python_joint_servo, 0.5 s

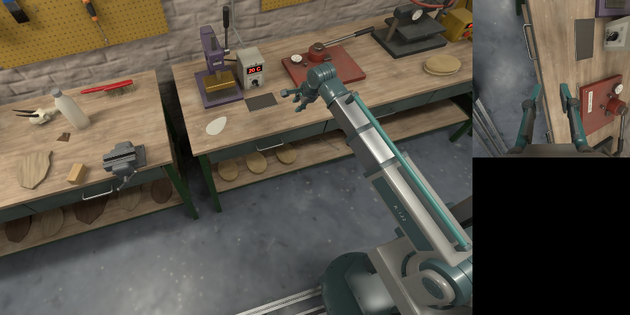R joints 81 104 95 95 0 -82 -75, 166 -707 186, 6 -37 -93, -11 -92 37, 30. Torso joints 549. Base. Camera 583 -36 991, -11 -53 -84, -95 30 -6
arm.servo_j([1.408, 1.820, 0.095, 0.095, 0.001, -1.431, -1.309])
arm.gripper.move(0.030)
torso.move(0.549)
base.move(0.000, 0.000, 0.000)

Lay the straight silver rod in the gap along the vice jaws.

arm.servo_j([1.514, 1.795, 0.109, 0.109, -0.004, -1.437, -1.399])
